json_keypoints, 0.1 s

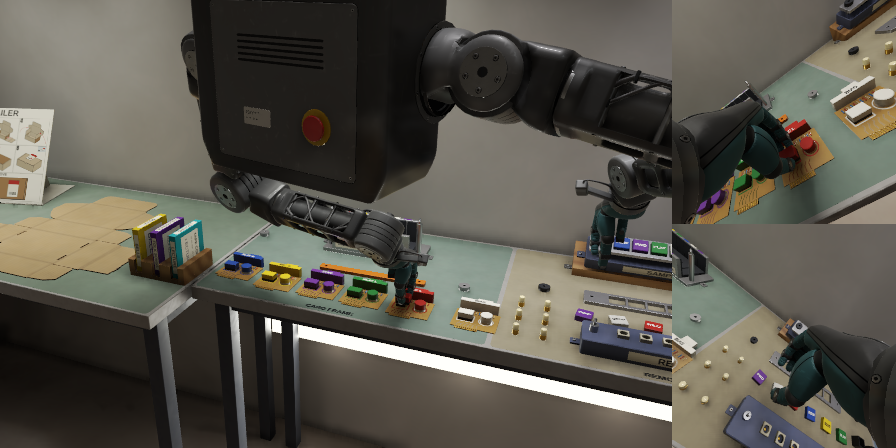R 423 -327 173, 0 0 -100, 94 35 0, 36, tips 15 21 124, 24 72 125, 6 73 125, -10 40 66. L 288 11 39, 13 2 -99, -96 -25 -13, 14, tips 15 -30 124, 24 -58 125, 6 -59 125, -10 -43 56. Base. Camera -686 -541 650, 74 55 -38, 60 -80 0
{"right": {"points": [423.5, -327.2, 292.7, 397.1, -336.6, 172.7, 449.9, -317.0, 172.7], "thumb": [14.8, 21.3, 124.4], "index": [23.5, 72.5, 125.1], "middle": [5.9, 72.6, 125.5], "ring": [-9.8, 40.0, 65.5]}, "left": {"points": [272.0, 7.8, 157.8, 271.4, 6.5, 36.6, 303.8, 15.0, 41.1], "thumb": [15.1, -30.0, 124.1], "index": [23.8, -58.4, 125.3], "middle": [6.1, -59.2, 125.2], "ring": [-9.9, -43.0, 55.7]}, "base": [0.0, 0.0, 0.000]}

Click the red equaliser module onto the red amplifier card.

{"right": {"points": [423.5, -327.2, 292.7, 397.1, -336.7, 172.7, 449.9, -317.1, 172.7], "thumb": [14.7, 21.4, 124.4], "index": [23.5, 73.0, 125.1], "middle": [5.8, 72.9, 125.0], "ring": [-9.8, 40.4, 65.5]}, "left": {"points": [274.8, 10.0, 153.8, 280.7, 11.6, 33.5, 299.9, 16.8, 36.2], "thumb": [17.0, -49.0, 117.9], "index": [21.9, -48.8, 121.7], "middle": [5.6, -50.8, 121.7], "ring": [-9.8, -42.6, 55.7]}}
